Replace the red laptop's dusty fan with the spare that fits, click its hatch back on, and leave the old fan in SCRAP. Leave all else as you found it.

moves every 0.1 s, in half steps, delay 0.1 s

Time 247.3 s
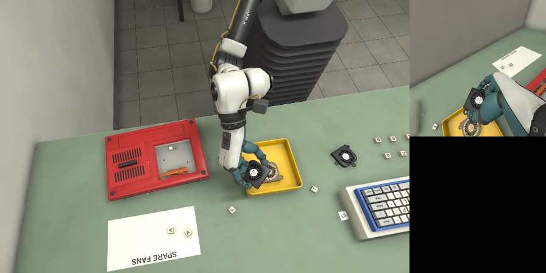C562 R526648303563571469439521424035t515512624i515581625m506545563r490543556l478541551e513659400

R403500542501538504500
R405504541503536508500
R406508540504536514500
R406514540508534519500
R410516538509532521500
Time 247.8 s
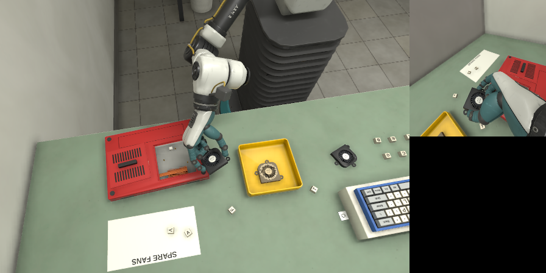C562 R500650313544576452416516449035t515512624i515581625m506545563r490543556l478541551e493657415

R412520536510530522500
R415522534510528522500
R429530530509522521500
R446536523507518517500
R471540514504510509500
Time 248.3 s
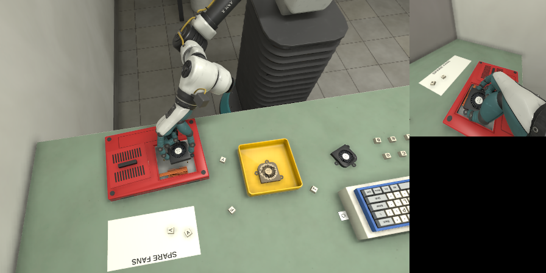C562 R477658321517586451404503472035t515512624i515581625m506545563r490543556l478541551e483653424

R492536505502504503500
R501522502
hold
hold
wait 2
R500504500
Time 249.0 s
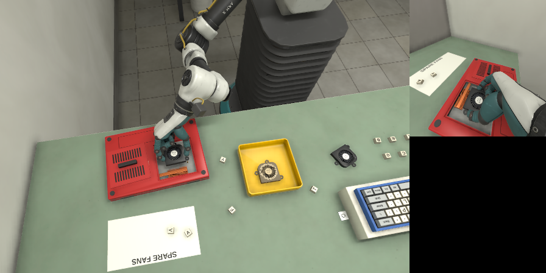C562 R474665322513587452403501475035t515512624i515581625m506545563r490543556l478541551e484656426

R500512500498498501500
R500514500
R501512502
R503510501
R504508502
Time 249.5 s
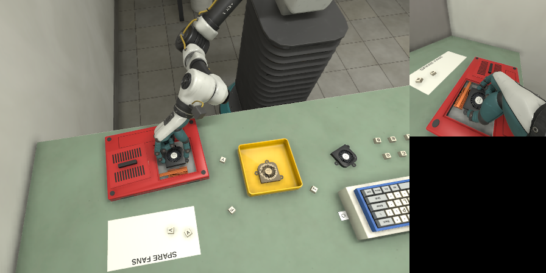C562 R474668322513586452403500474035t515512624i515581625m506545563r490543556l478541551e485657427

R501506502
R501506502
hold
hold
hold
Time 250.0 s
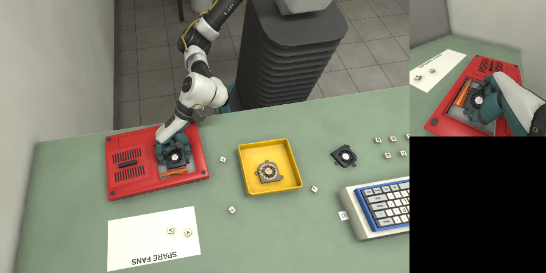C562 R474671321513586452403500474035t515512624i515581625m506545563r490543556l478541551e486658428

Rt500505500i501495500
Rt500501500i500500501
Rt500498500i500502500
Rt500496500i500504500
Rt500494500i500506499m500499503r500499502l500499501
Rm500499506r500497503l500499503
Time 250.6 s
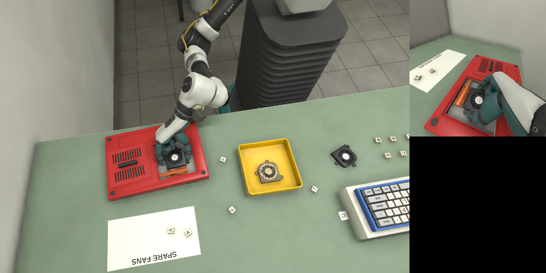C562 R474671321513587452403500474040t515509624i515584626m506545563r490543556l478541551e486658428

Ri500502500m500500506r500498506l501498506
Rt500499500m500500506r500499504
R502488503m500500506
R502472503r500500502l500500502
R497458502t499497500i500504500
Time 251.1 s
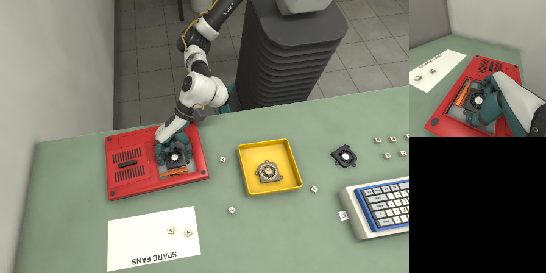C562 R474670322513587452403500474045t515505624i515588625m506544573r490541562l479539557e486658428

R491450501r500500502l500500502
R471460500497500499500r500500502
R442476500493502500500t500499500r500500502l501500502
R415488498487502499500r500500502
R402488497484502498500l500500501
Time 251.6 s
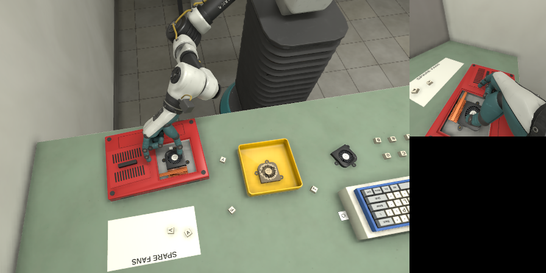C562 R465662321513585449403499475050t515503624i515591625m506544574r490540565l479539559e478648429

R404484496483502497500
R415478494482502495500
R430476491485500495500e471398507
R447478492488500496500e492458498
R466484496e499496498
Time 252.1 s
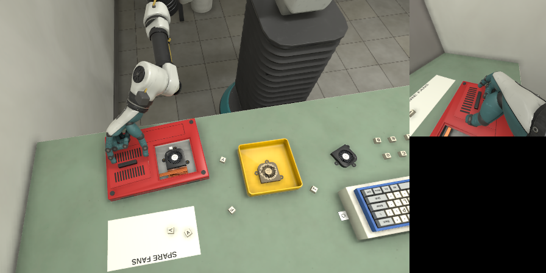C562 R442658318515576437403500476050t515503624i515592625m506544574r490540566l478539560e463618436

R486490500496500501500
R498492504497500499500
R502494506e501502502
Re500502500
hold
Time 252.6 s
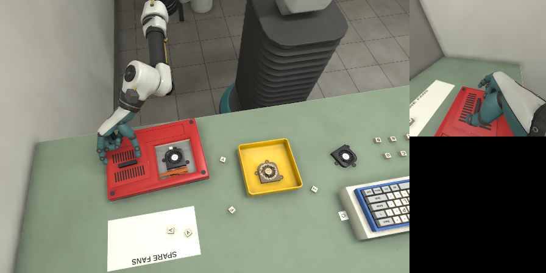C562 R439656317516574435403500476050t515503624i515592625m506544574r490540566l478539560e463617436

hold
R504512507500496500500t500501500
R503528508500494500500t500506500i500495500r500500499l501500499
R501534509500494500500t500504500i500496500r500500501
R502530506498496501500t500504500i500496500r499500500
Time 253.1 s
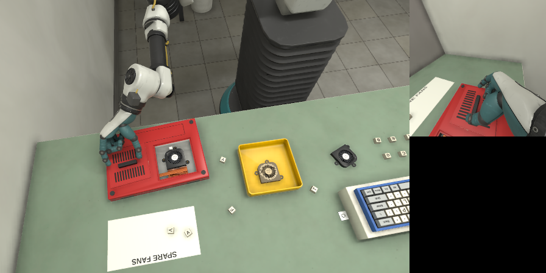C562 R439661318518574436404501473046t515506624i515589625m506544574r490540565l479539559e464621437

R502524503t501509500i501491500m500500498r500500498l500501498
R502520503t500504500i500495500m500500501r500499500l500500501
R502510503t500504500i500495500m500500501r500500501l500500501
Rt500503500i500495500
Rt499503500
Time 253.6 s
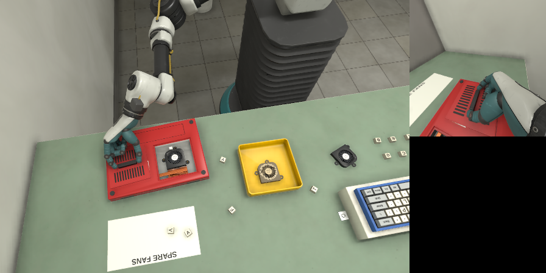C562 R439667317519574435404500472035t516512624i515581626m506544574r490540566l479539560e467631437

Rt499503500i500500499
Rt499500500i500499500
Rt499506499i500492499m500500499r500500499l500500499
Rt499512499i501486499m500500497r500500497l500500497
Rt499516498i501483498l501500497
Rm500500497r500500497
Rt499517497i501483497m500500497r500500497l501501497
Rm500500497
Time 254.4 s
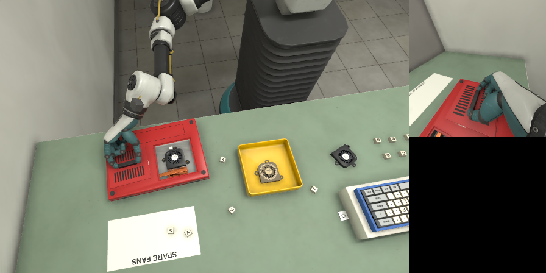C562 R439667317518574435404500472032t516514624i515578625m506544571r490540563l479539557e467631437

Rm500500497r500500497l500500498
R503496505m500500497r500501497l500500498
R503484505e503496501
R501468504m500500497r500501497l500501498e509494499
R501454504e515494497
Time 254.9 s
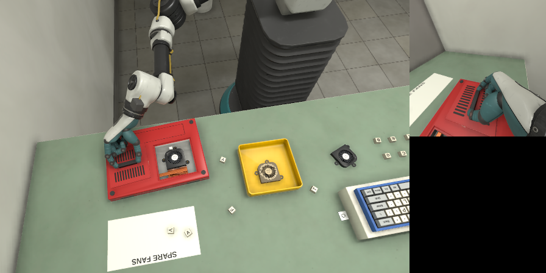C562 R439666318519574435404500472032t515514624i514578625m506544566r490541559l479540553e467631437

R503464505e518500495
R503482505t501517498m500501498r500501499l500501499e516508495
R502500503
hold
Rr499501499
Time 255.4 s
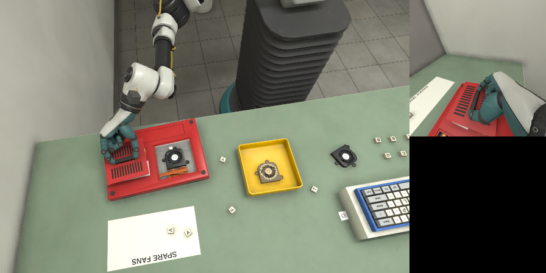C562 R439660318519574435404500472032t515514624i514578625m506545563r490542556l478542551e470630436

hold
hold
R513494506
R529494507
R550496510500502500500
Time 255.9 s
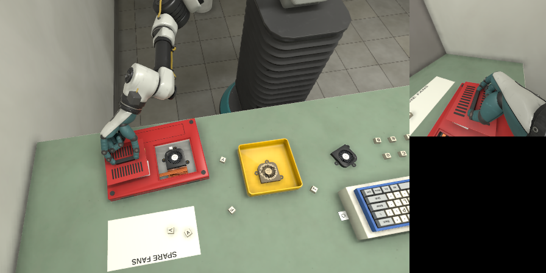C562 R440660318519574435404500472032t515514624i514578625m506545563r490543556l478542551e469630437

R571496513
R586496515502502499500
R595496517502504499500
R592498516
R585498516500502500500
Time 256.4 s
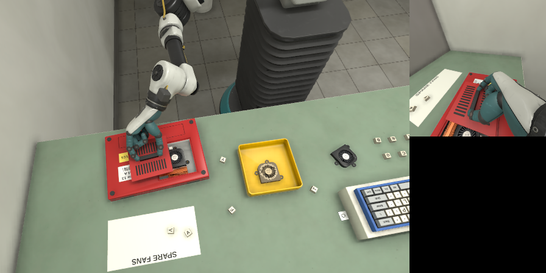C562 R459660321517575436403500474032t515514624i514578625m506545563r490543556l478542551e470633439

R565502512
R546508508t502517498
R524514504500500500500
R509518503
R502514503
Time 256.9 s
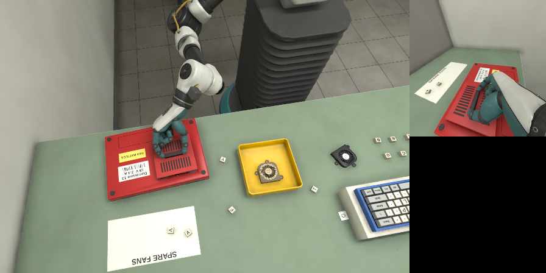C562 R474662323516575435403500476032t516514624i514578625m506545563r490543556l478542551e479646439

hold
hold
R503496501
hold
R501496502
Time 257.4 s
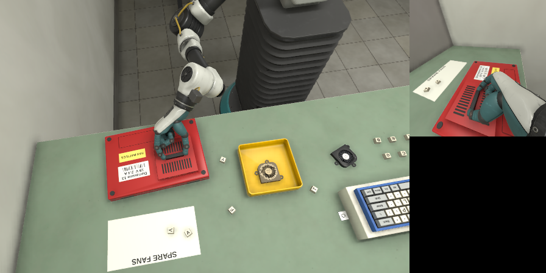C562 R474665323516575435403500476032t516514624i514578625m506545563r490543556l478542551e480648439

R499498503498500501500
R501502502496500501500
R501506502496500501500
R501508502
R501504502
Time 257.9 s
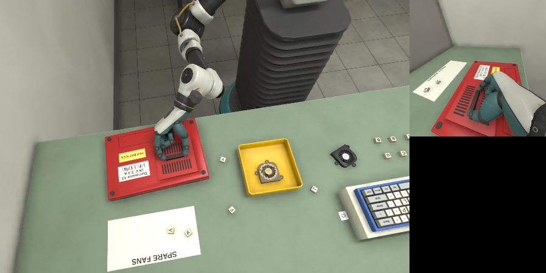C562 R474666323516573434403499476032t516514624i514578625m506545563r490543556l478542551e481649440

R501500502
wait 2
R501508502
R501518502
R501528502t499517498
R501540502
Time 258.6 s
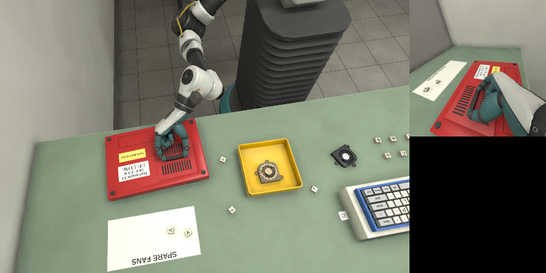C562 R473667323516573433403498475032t518514625i515578625m506545563r490543556l478542551e481650440

R500548500
R499554498
R501500494502500499500
hold
hold
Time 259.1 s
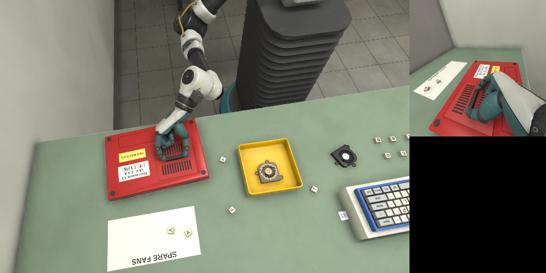C562 R474668324516571432403497474031t521516625i517579625m506545563r490543556l478542551e482650441

hold
hold
hold
R503500501
R501500502
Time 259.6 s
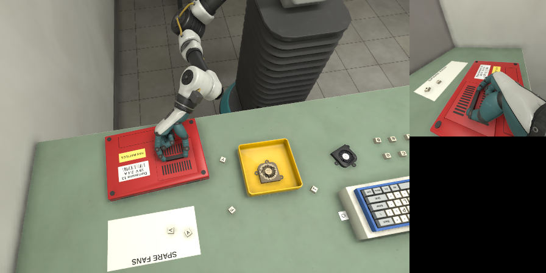C562 R474667323516571432403498475032t518514625i515578625m506545563r490543556l478542551e481650441

R501498502
R501496502
R501492502
R501490502
hold
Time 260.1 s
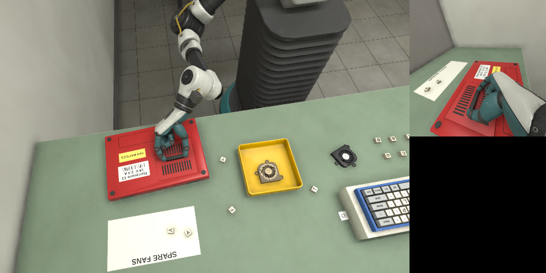C562 R473667323516572432403498475032t517514625i514578625m506545563r490543556l478542551e480649441

R501492502
hold
Rt501515497i502485498
R501494502t500507499i501494499
Rt500499500i500501500
R502482503t500498500i500503500
R502466503t501500500i500501500
R501446502t500498500i500502500m500500501r500500501
